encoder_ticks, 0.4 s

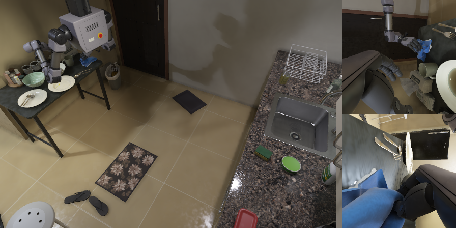R joints 11 11 76 71 -79 -145, 499 -170 63, 62 40 -67, -48 87 7, 0, tips 20 43 122, 21 59 128, 5 50 128, -11 47 121, -28 48 110. L joints 5 23 132 65 -82 -90, 477 191 332, 73 -19 -66, 26 97 0, 60, tips 15 -9 124, 24 -84 125, 5 -84 125, -14 -85 122, -36 -85 110. Torso joints 548. Base. Camera -1526 942 1392, 41 -55 -73, -81 -59 0
2173,2169,2916,2857,1150,401,0,20,43,122,21,59,128,5,50,128,-11,47,121,-28,48,110,2101,2312,3548,2786,1115,1019,60,15,-9,124,24,-84,125,5,-84,125,-14,-85,122,-36,-85,110,548,0,0,2048

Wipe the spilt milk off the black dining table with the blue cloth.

2149,2111,2880,2812,1188,353,0,19,72,106,19,29,115,5,36,119,-11,47,121,-29,48,110,2100,2314,3548,2787,1117,1020,61,15,-9,124,24,-84,125,5,-85,125,-14,-85,122,-36,-84,110,548,0,0,2048
